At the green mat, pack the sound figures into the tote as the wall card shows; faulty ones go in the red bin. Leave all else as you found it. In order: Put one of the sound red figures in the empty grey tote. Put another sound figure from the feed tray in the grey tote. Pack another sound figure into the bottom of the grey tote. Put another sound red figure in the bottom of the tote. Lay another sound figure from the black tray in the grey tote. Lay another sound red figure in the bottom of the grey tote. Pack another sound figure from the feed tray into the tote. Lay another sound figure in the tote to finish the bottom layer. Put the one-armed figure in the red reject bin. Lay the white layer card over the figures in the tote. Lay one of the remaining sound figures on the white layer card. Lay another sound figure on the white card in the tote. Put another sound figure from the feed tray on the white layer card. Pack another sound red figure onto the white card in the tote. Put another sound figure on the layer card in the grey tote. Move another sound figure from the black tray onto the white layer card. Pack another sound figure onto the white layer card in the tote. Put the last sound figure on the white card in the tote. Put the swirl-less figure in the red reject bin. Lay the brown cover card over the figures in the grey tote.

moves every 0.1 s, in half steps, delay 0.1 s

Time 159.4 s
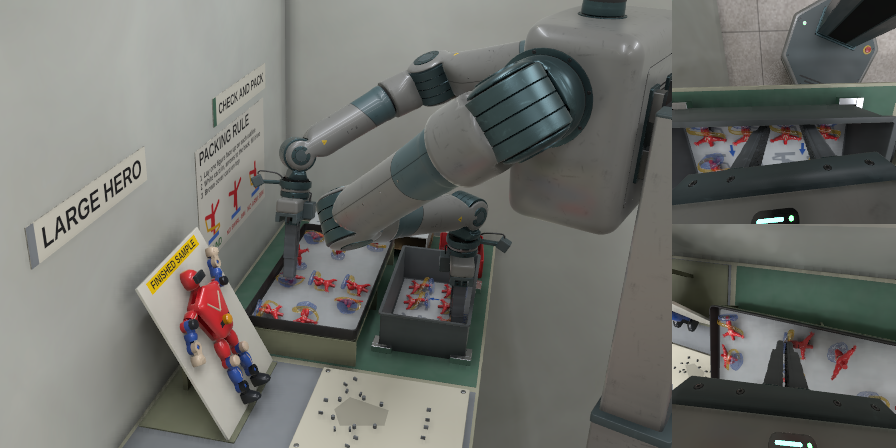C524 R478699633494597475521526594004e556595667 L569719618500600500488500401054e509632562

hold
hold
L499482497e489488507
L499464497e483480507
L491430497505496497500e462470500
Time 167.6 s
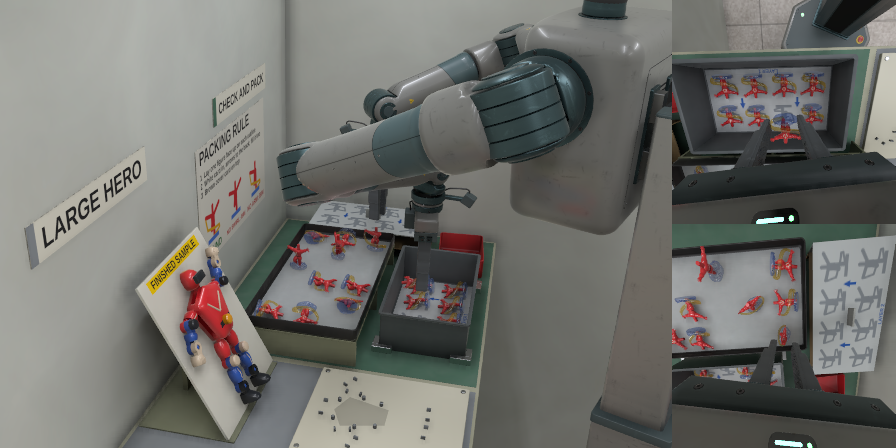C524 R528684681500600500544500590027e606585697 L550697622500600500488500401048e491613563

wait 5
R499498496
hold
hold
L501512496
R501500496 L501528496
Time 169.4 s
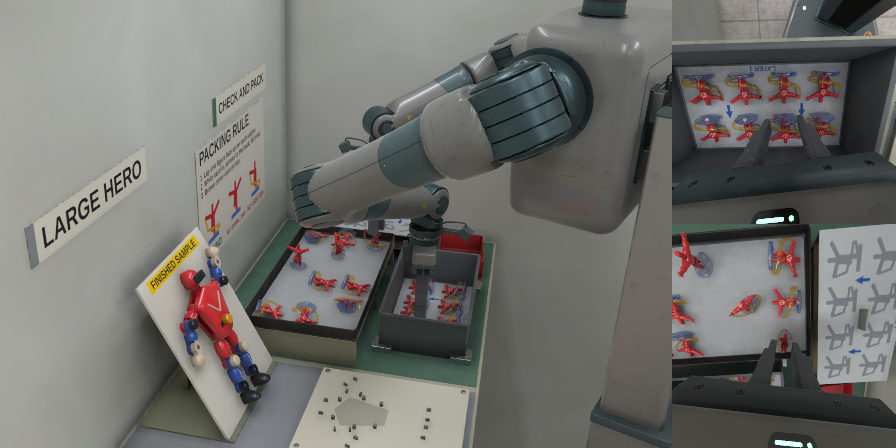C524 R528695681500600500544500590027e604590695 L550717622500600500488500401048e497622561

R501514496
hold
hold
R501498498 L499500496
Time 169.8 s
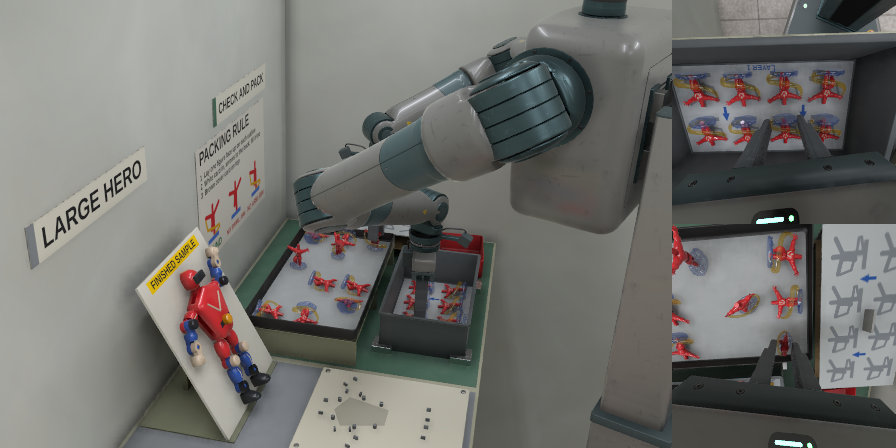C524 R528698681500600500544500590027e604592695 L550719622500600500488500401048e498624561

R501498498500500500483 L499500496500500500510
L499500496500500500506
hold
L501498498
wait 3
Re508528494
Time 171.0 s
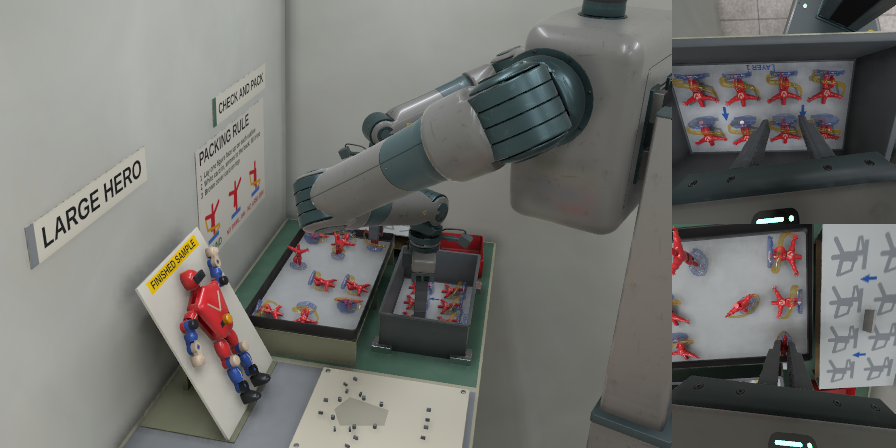C524 R528698681500600499544500590014e606597694 L550719622500600500488500401054e498624561

Re520568477
Re517568474
Re516568472
R501498498e513570468
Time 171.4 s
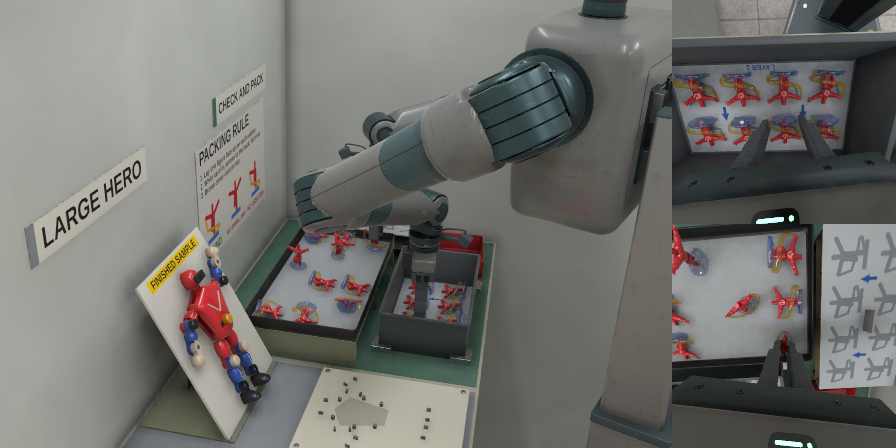C524 R528698681500600499544500590014e610607691 L550719622500600500488500401054e498624561

Re511570466
Re508570465
Re505568461
Re503568459
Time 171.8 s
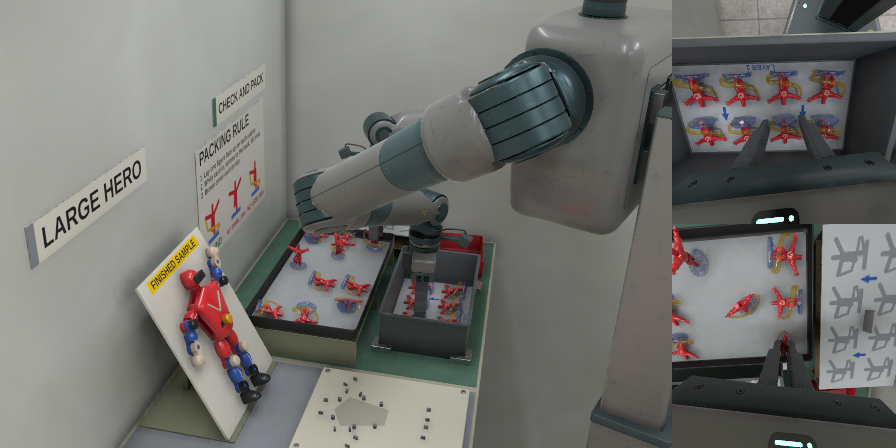C524 R528698681500600499544501590014e612617686 L550719622500600500488500401054e498624561

Re501564458
hold
hold
hold
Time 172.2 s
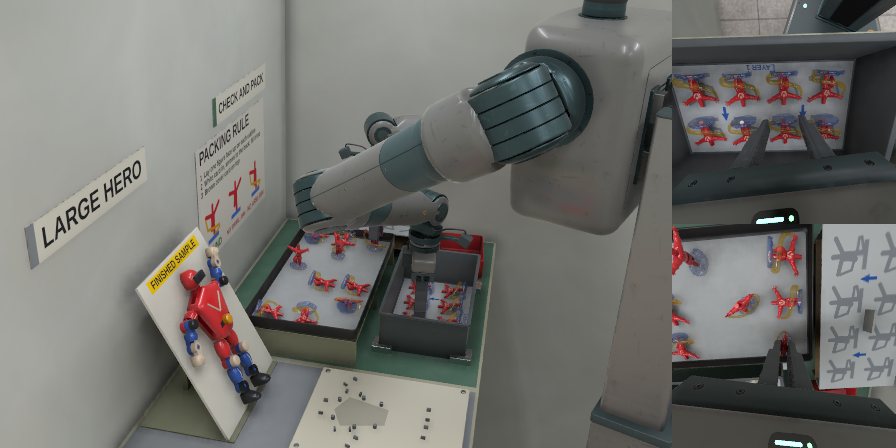C524 R528698681500600499544501590014e613627681 L550719622500600500488500401054e498624561

hold
hold
R501478498 L501482498
R503458497 L499462496
R519432500502502501500 L492430485
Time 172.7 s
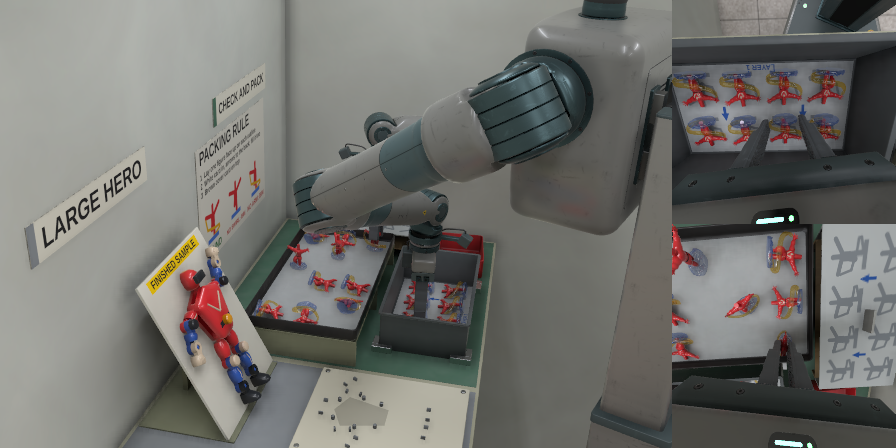C524 R528697681500600500544500590014e613628680 L550719622500600500488500401054e498624561

R544422500500506500500 L481406468e447448488
R587440504500512500500e579478522 L459398440
R628468509500518500500 L438404409
R657508511501522498500 L421420385
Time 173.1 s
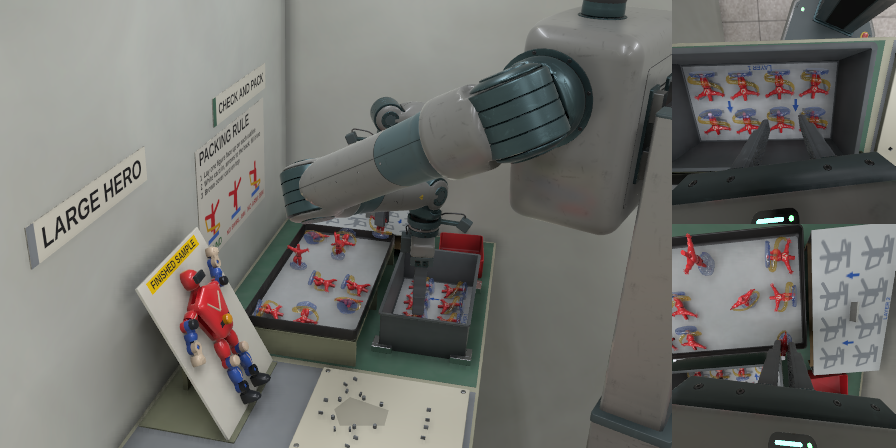C524 R533687682499600500546500589014e619624683 L548708619500600501488501401054e491618559

R667532512501524498500 L412432371
R667552512499526497500 L407446363e400452378
R661562512498524499500 L404456358e407450368
R644564511500522500500 L400464357
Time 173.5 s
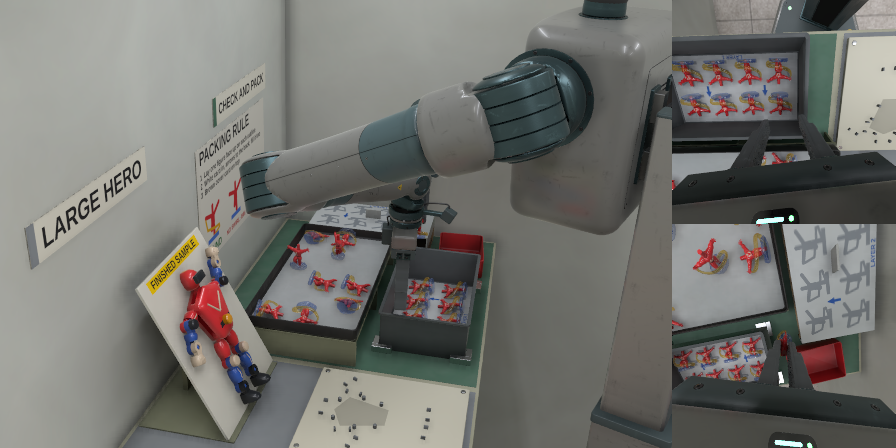C524 R557690684500600500557500582014e642621685 L535696602500600501488501401054e475610544

R623558510500516500500 L401468355
R591544505500512500500 L401472355e433448340
R563530502 L401476355
R536516499 L401478355
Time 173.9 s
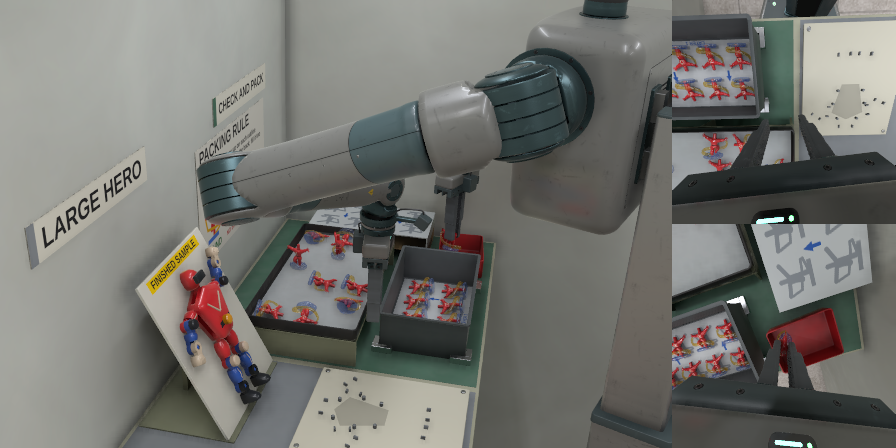C524 R577700686500600500565500576014e660615683 L520691580500600501488501401054e462603521

R519508500 L401480357e469444323
L404484358e480440322
L407486361
L418488375
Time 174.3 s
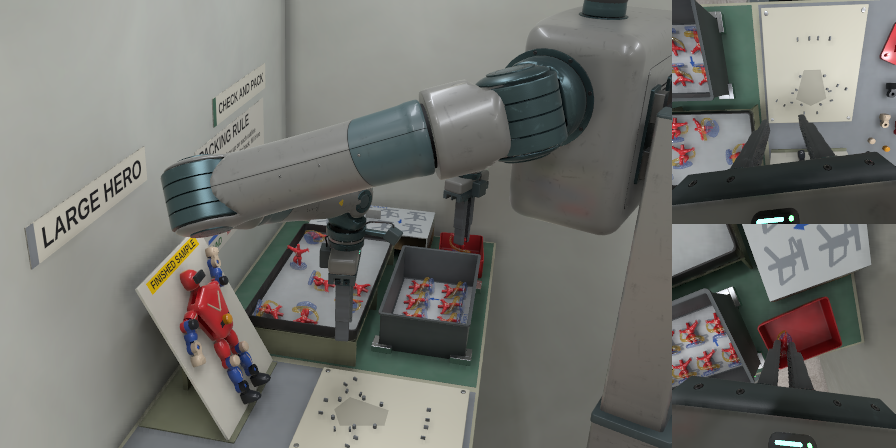C524 R581702686500600500566500575014e664614683 L505688559500600501488501401054e456595494

L430490394
L448492421
L463494446e510474440
L479498468
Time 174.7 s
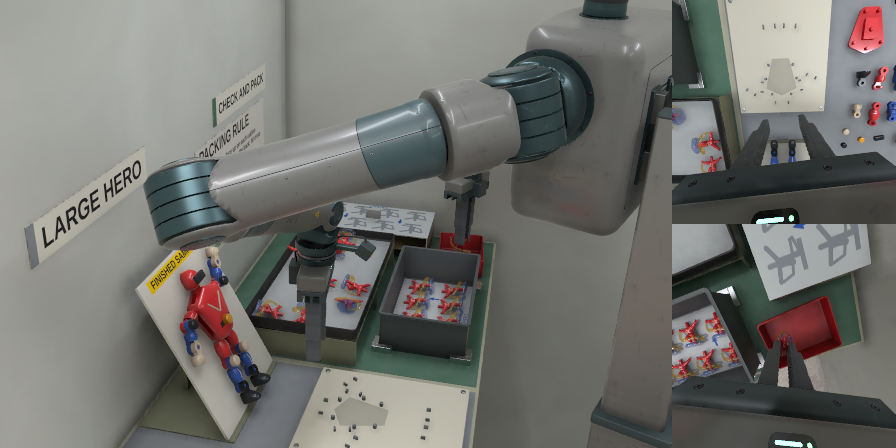C524 R582702686500600500566500575014e664614683 L493687542500600500488501401054e458588471

R500498500 L491498484
hold
hold
hold
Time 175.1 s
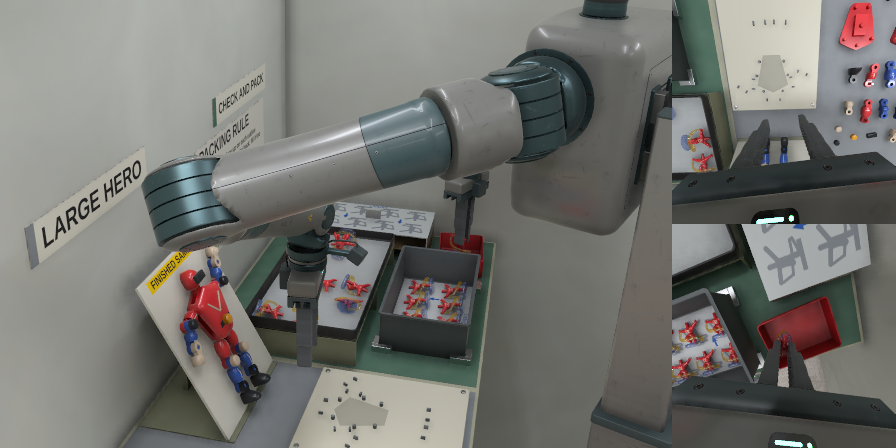C524 R582702686500600500566500575014e664614683 L491687538500600500488500401054e458586467

R503512497
R503528497
R504544495
R501550496502500501500
R503546497
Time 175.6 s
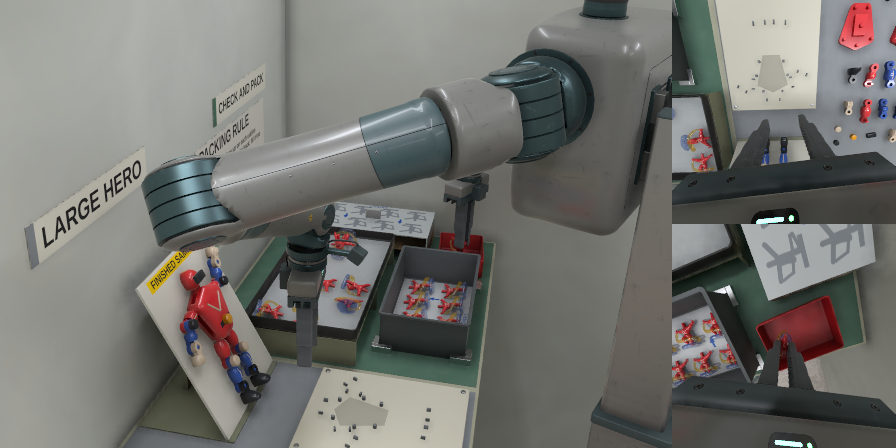C524 R582705686500600500566500575014e664615682 L491686538500600500488500401054e458586467

R503534499
R503520499
R501508498500500500510
R501502498500500500508
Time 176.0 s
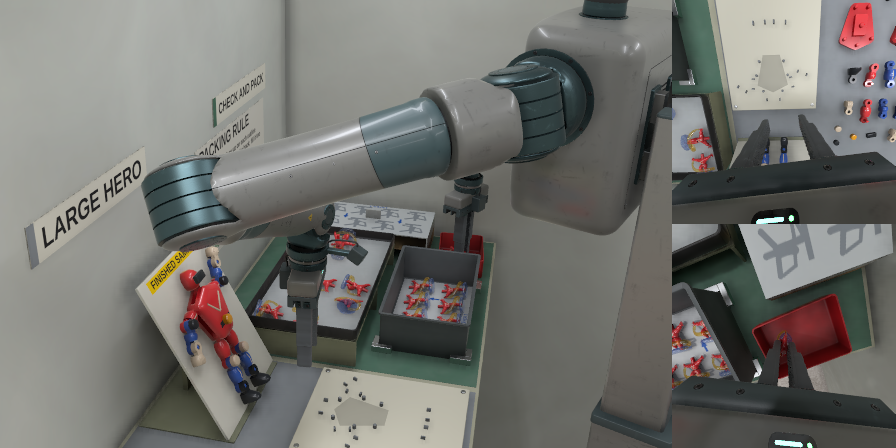C524 R582712686500600500566500575014e663618680 L491686538500600500488500401054e458586467

hold
hold
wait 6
R500484500
R497468501
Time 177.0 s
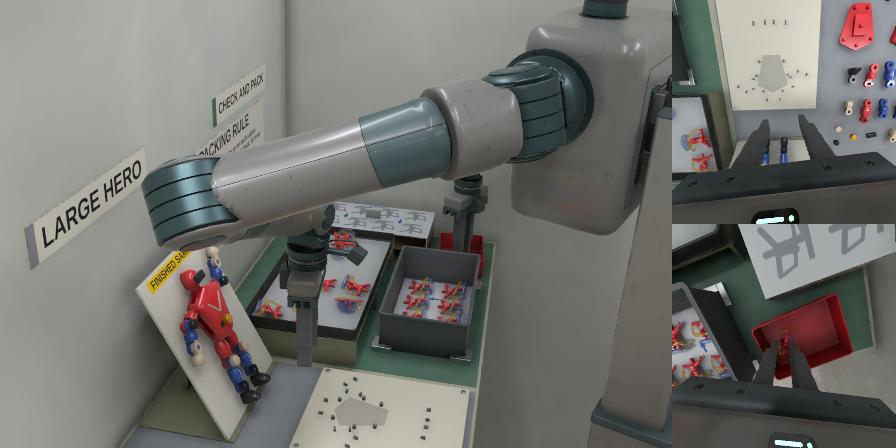C524 R582712686500600500566500575022e663619680 L491686538500600500488500401054e458586467

R481446513500496500500
R458432526500490500500
R427426547500480500500
R400428565500472500500
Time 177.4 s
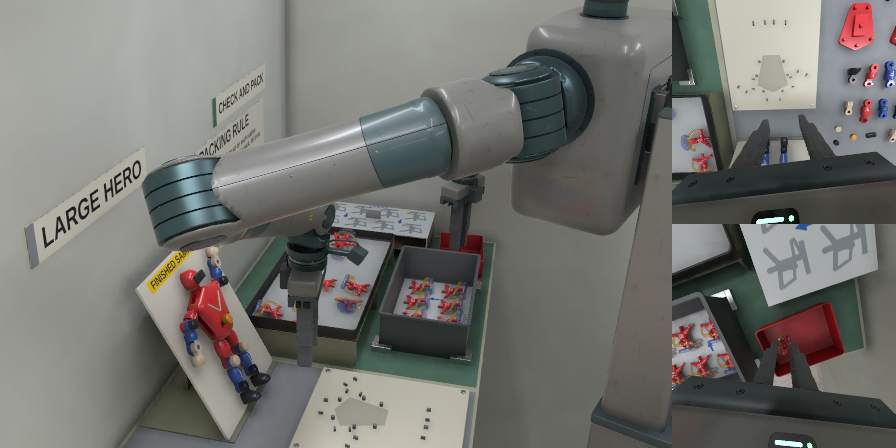C524 R579705688500600500564500577022e662617682 L491686538500600500488500401054e458586467

R380436576500466500500
R371444583500464500497
R366450584500462500500
R366456586502462501500
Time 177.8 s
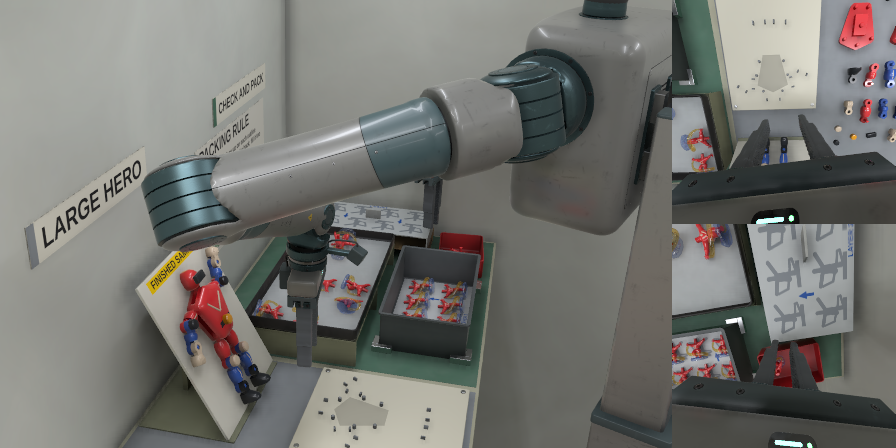C524 R561696700500600499550500587018e647618685 L490687538500600500488500401054e458586467

R368460584502464501500
R373464582502466501500
R387468574502470501500
R403474562502476501500
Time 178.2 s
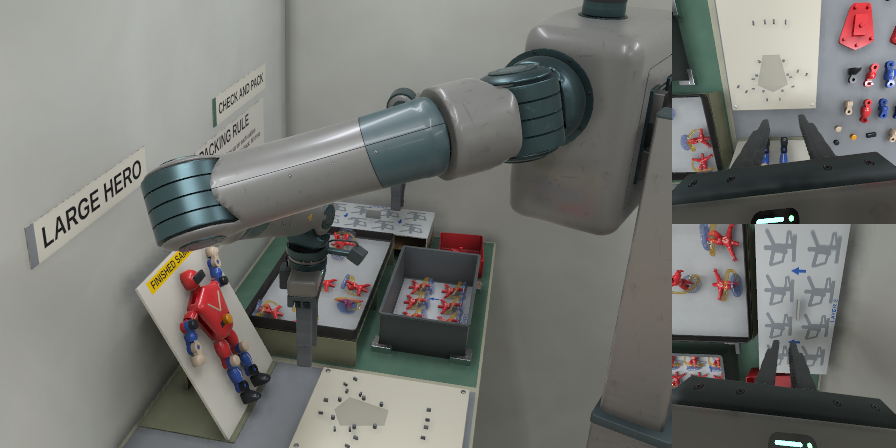C524 R541690713500600499533501595019e625617688 L490686538500600500488500401054e458586467

R430482546
R454488531504492501500
R475492517
hold
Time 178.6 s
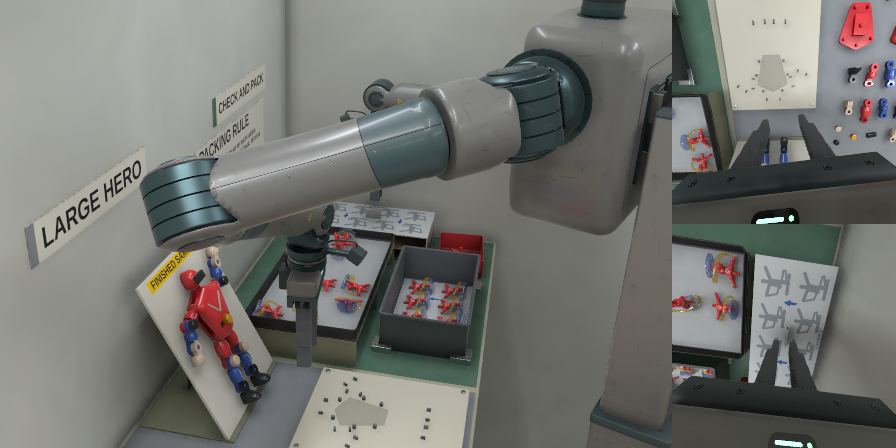C524 R530688720501600500524500597019e609614687 L490687538500600500488500401054e458586467

hold
hold
hold
R500512500
R500526500
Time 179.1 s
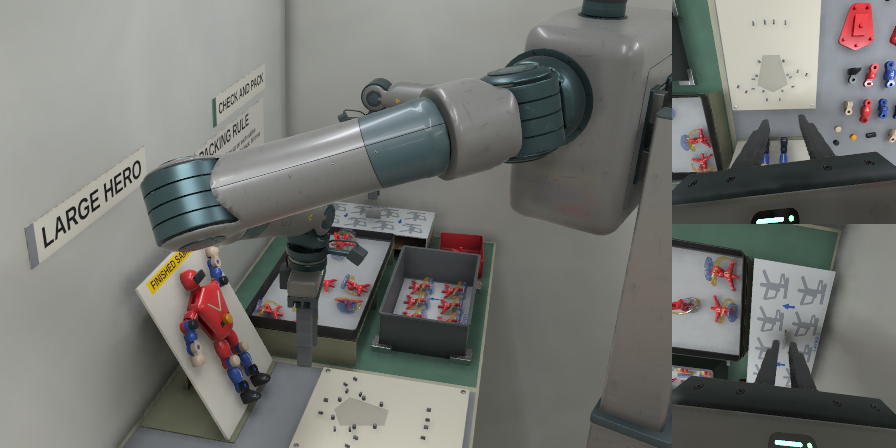C524 R529687721500600500524499597019e607614687 L491686538500600500488500401054e458586467

R501546498
R501558498
R503558499
R503552499
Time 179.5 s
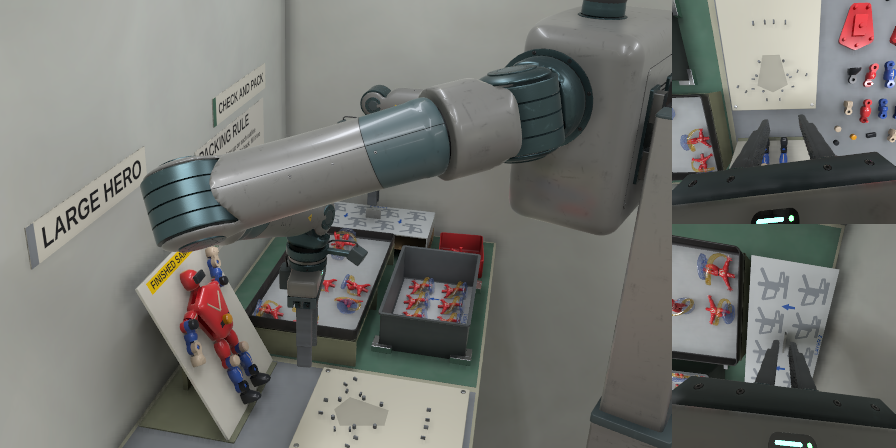C524 R528693721500600500524500597019e606616686 L490686538500600500488500401054e458586467

R503540499500500500500
R503528499
hold
hold
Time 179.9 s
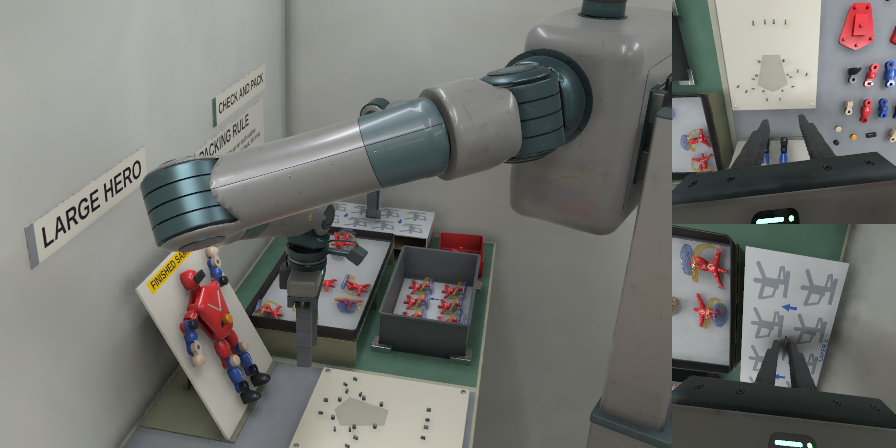C524 R528700721500600500524500597019e604618684 L490686538500600500488500401054e458586467

hold
hold
R501498498500500500482
hold
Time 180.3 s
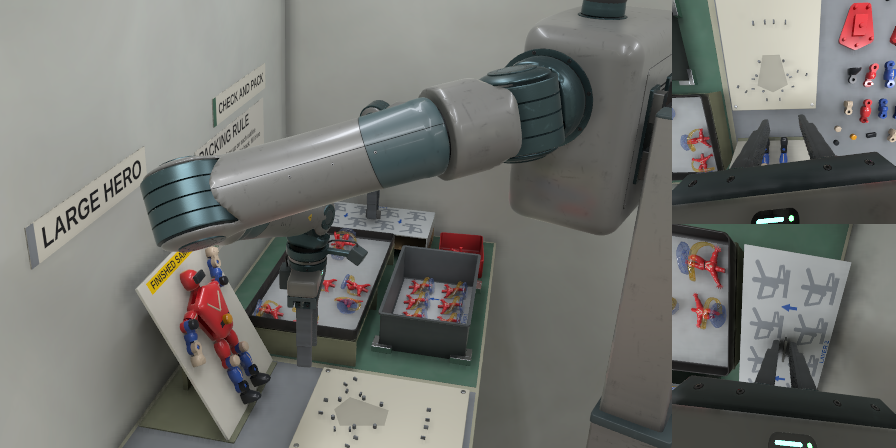C524 R528701721500600500524500597019e604619684 L490686538500600500488500401054e458586467

hold
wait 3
R503482499
R503462499
R503430497
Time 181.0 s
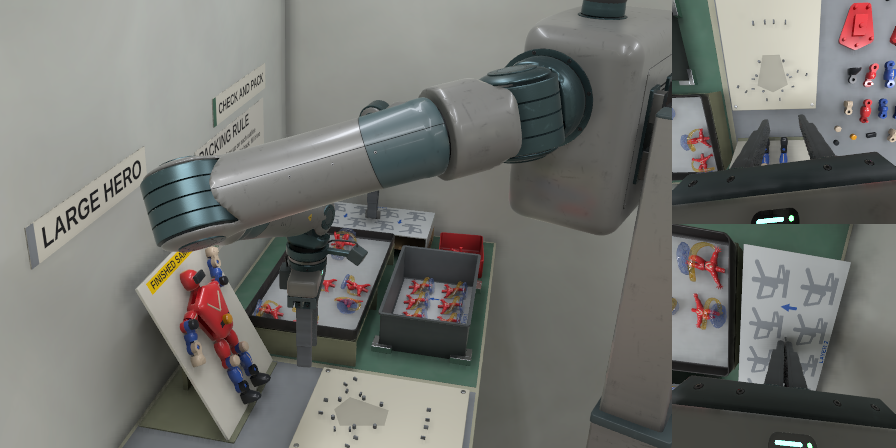C524 R528701721500600500524500597003e604618684 L490687538500600500488500401054e458586467

R506406489500502500500
R517406457500514500500e537486517
R527422420500528500500
R540446382498550499500
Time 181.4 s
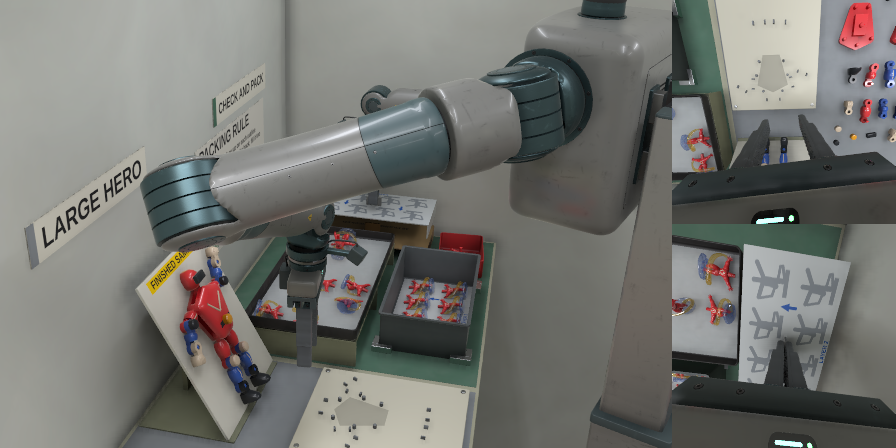C524 R529690720500600501525499597003e608615687 L490687538500600500488500401054e458586467

R547466360498568499500
R552480346498580499500
R552490338498586499500
R553496336498588499500
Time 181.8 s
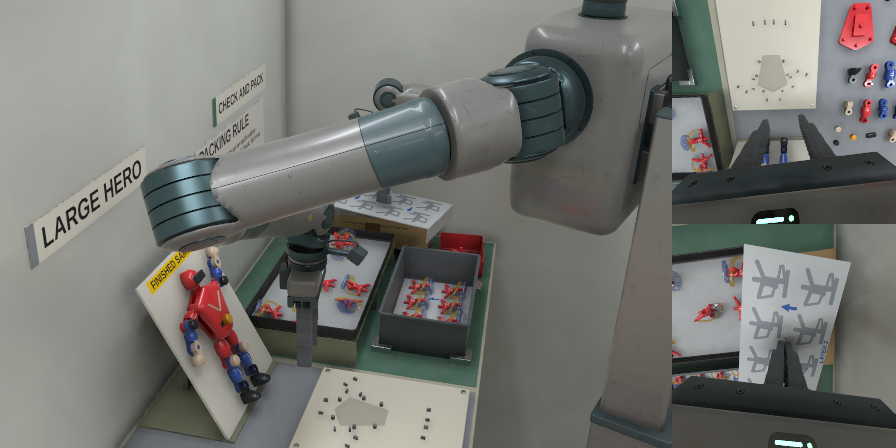C524 R534683701500600501553499585003e619619686 L491686538500600500488500401054e458586467

R553500336498588499500e542550470
R553504336498588499500e535544472
R553506336498588499500e526530479
R553508336498590499500e517518487
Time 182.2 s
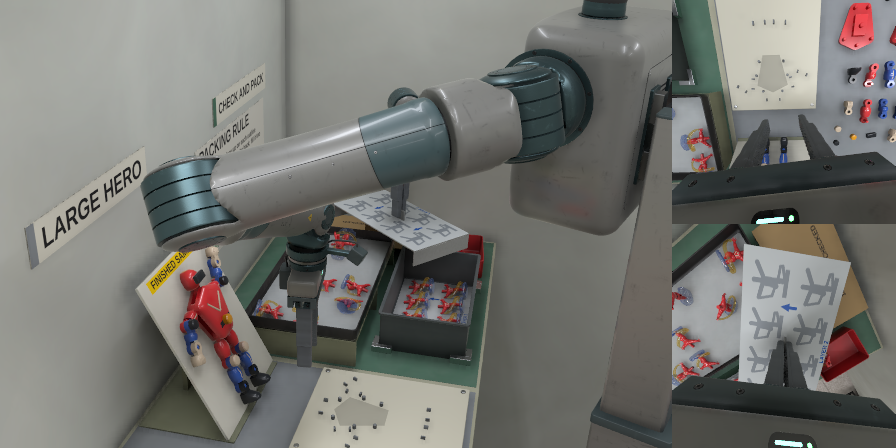C524 R542683677500600501585500553003e626626682 L490687538500600500488500401054e458586467

R553508336498588499500e507510492
R552510338498588499500e497514491
R550510344498582499500e489518488
R545510361498568499500e483526482
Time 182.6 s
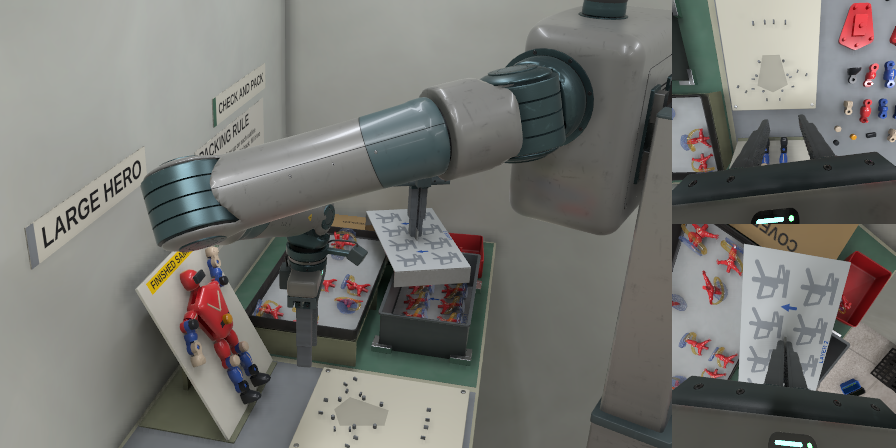C524 R550684653500600501600500510003e629629680 L490686538500600500488500401054e458586467

R538510382498550499500
R529508413498530499500
R520506439498516499500
R513502467
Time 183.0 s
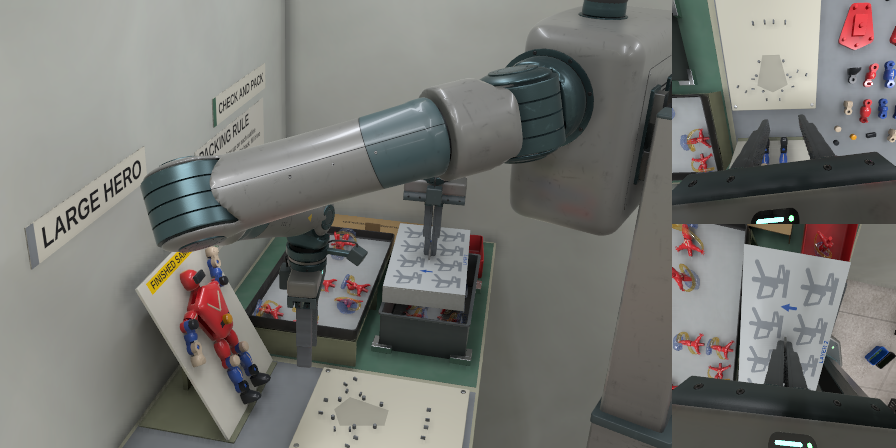C524 R556685634500600501598500479003e627633677 L490687538500600500488500401054e458586467

R508500484
hold
hold
hold
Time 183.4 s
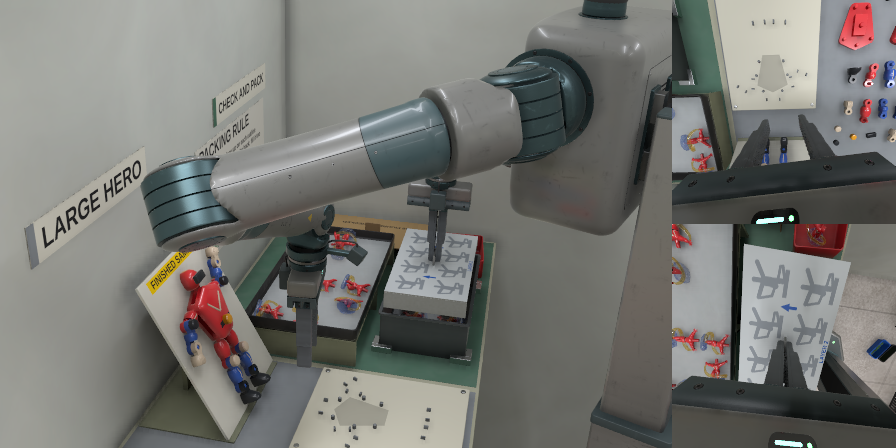C524 R557686630500600500597500476003e626635675 L490687538500600500488500401054e458586467

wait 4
R503500499
hold
hold
R504510501
R506522502
R506548502
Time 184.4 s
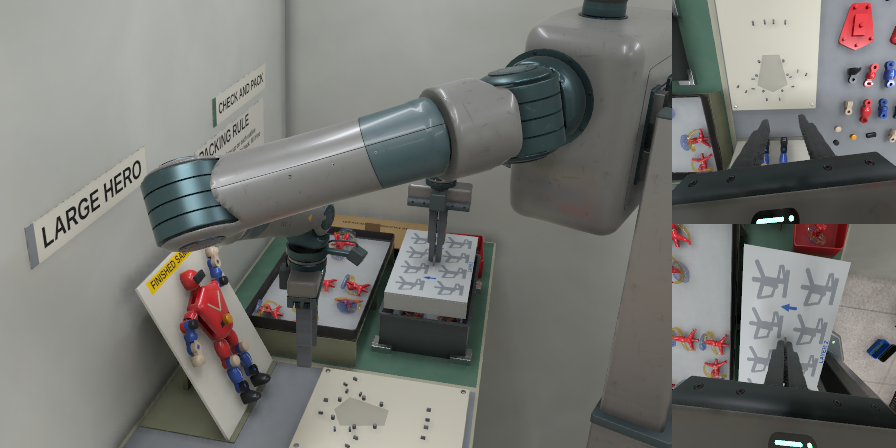C524 R557687630500600500597500476003e627635675 L490687538500600500488500401054e458586467

R504570499
R504582499
R502582501
R502574501
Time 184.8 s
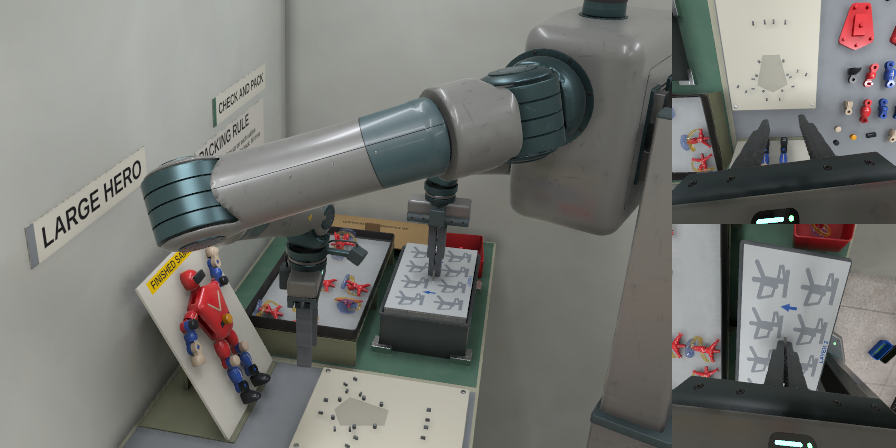C524 R557697630501600500597499476003e629637673 L490687538500600500488500401054e458586467

R500564500
R503552499499500502500
R501540498
R503530499
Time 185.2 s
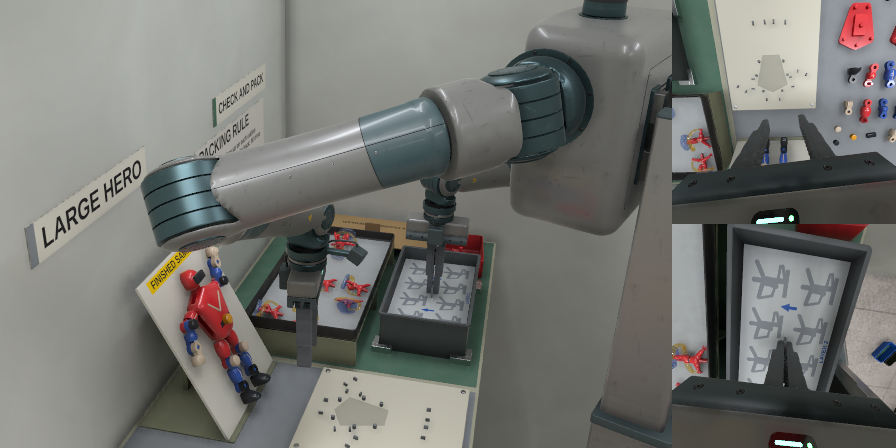C524 R557707630500600500597500476003e632640670 L490687538500600500488500401054e458586467

R503520499
hold
hold
hold
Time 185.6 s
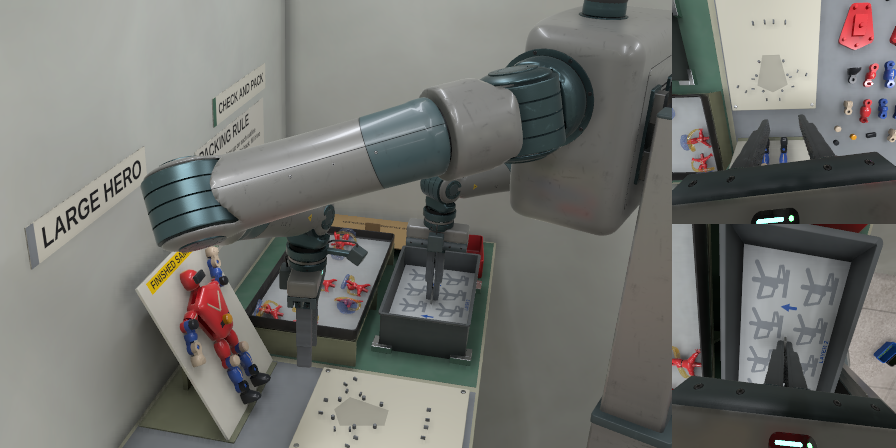C524 R557710630500600500597500476003e633641669 L490686538500600500488500401054e458586467

R502502501500500500515
hold
hold
hold
R503494499
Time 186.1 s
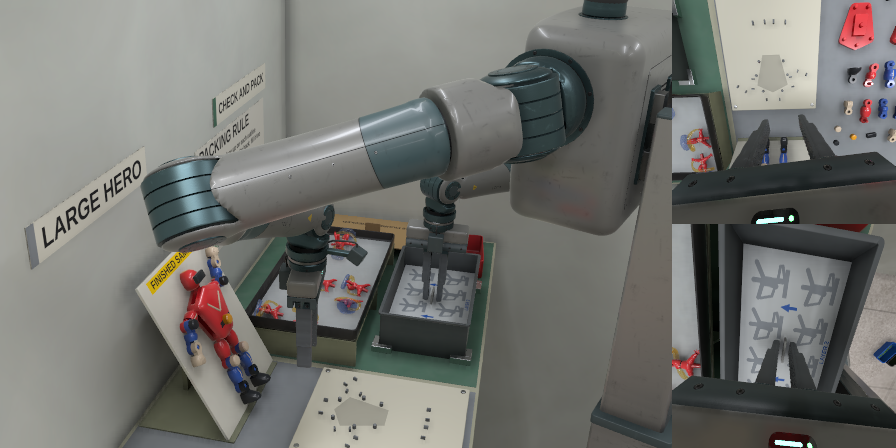C524 R557710630500600500597500476018e633641669 L490687538500600500488500401054e458586467

R503484499
R500466500
R494442500502500501500e480484516
R479420499503502503500
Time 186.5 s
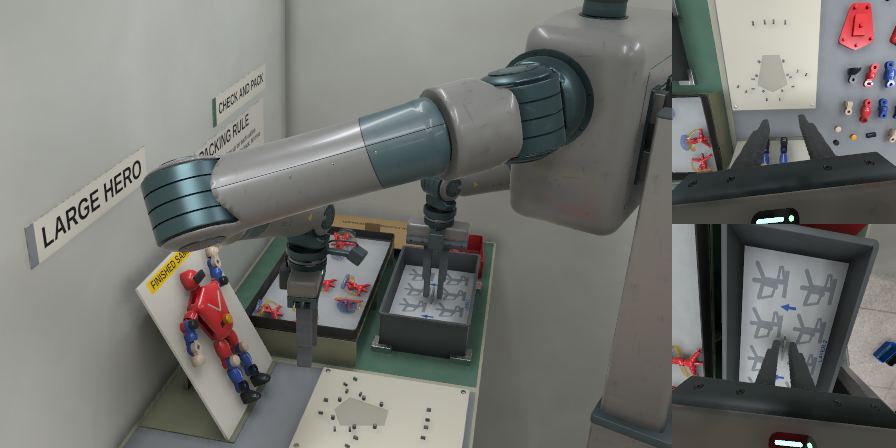C524 R558708630500600500597500476018e633641670 L490687538500600500488500401054e458586467

R446412497503504509500
R409414495505508516500
R375428494508510522500
R355440493509510524496
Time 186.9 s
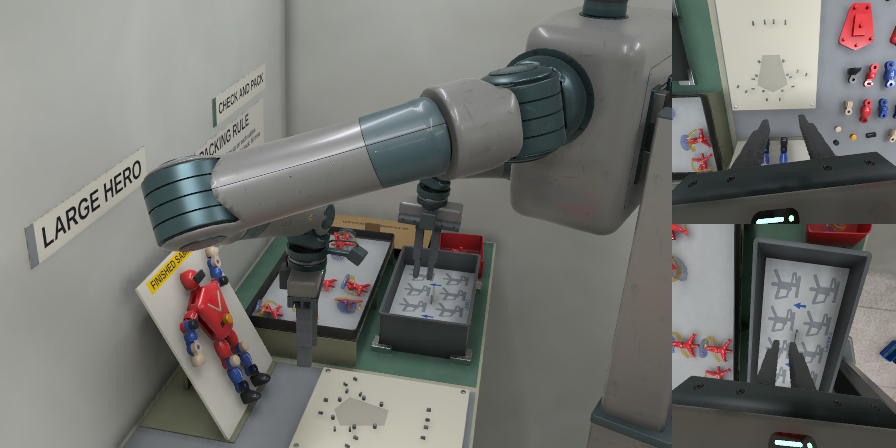C524 R549695630495600502596506474018e627639672 L490686538500600500488500401054e458586467

R348454495508510526500
R352464495508510526500e399506474
R369472494507510523500
R390478495504508518500
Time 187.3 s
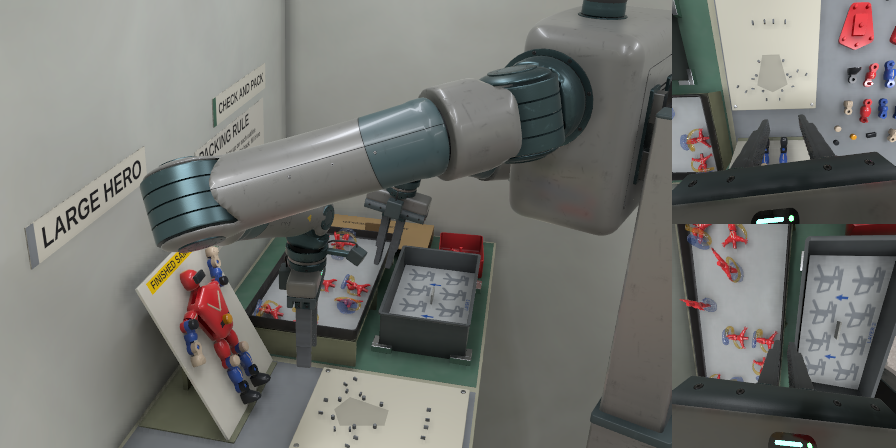C524 R526688629482598507593519469014e611641668 L490687538500600500488500401054e458586467

R419484496504504514500
R446490499
R471494499
hold
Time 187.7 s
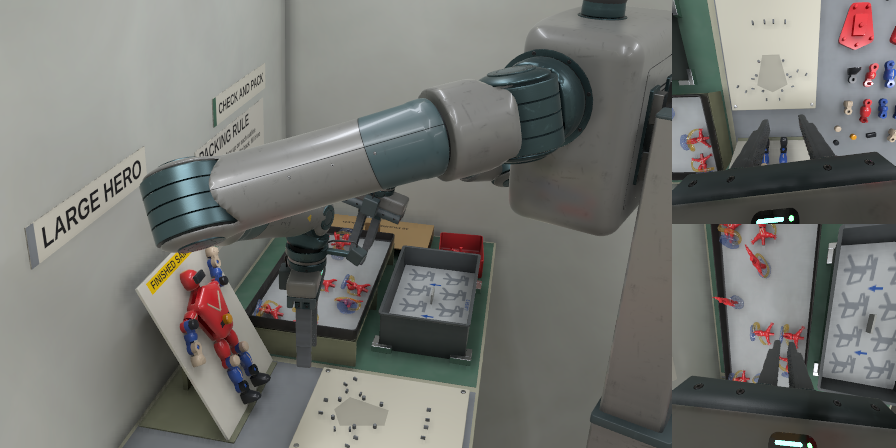C524 R513686629476597509591525467014e601641665 L490687538500600500488500401054e458586467

hold
hold
hold
R499512502
R495526503
